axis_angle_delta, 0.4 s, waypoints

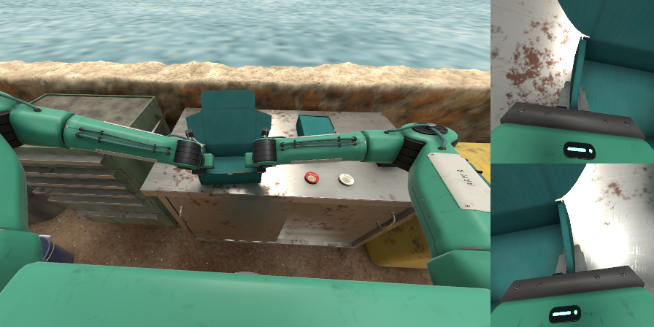R 578 -27 922, 52 4 -85, 9 -100 0, 10. L 558 197 922, 52 4 -86, 9 -100 0, 9. Base. Head 3 49. Camera 129 4 1438, 66 3 -75, 5 -100 0

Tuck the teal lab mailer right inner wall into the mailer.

right position: 0.3 0.1 -0.3; rotation: 0.04 -1.00 0.00 1.4; gripper: 0.0
left position: -0.5 -0.1 2.0; rotation: 0.04 -1.00 0.00 1.9; gripper: 3.4
base: 0.0 0.0 0.0
